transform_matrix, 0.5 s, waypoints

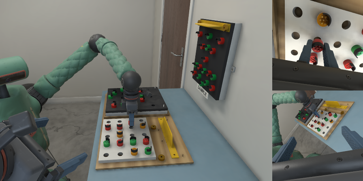R 493 -568 310, 43 81 -40, 73 -57 -37, 110. L 672 -142 60, 0 0 -100, 0 -100 0, 26. Base. Camera 617 -887 561, 9 91 -41, 99 -10 1
right matrix: 0.533 0.731 0.427 0.493 0.133 -0.571 0.810 -0.568 0.836 -0.375 -0.401 0.310; gripper: 0.110
left matrix: 1.000 0.000 0.000 0.672 0.000 -1.000 -0.005 -0.142 0.000 0.005 -1.000 0.060; gripper: 0.026
base: 0.000 0.000 0.000

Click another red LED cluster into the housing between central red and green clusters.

right matrix: 0.532 0.731 0.427 0.493 0.133 -0.570 0.811 -0.567 0.836 -0.375 -0.401 0.310
left matrix: 1.000 0.001 0.002 0.665 0.001 -1.000 -0.005 -0.066 0.002 0.005 -1.000 0.125; gripper: 0.014
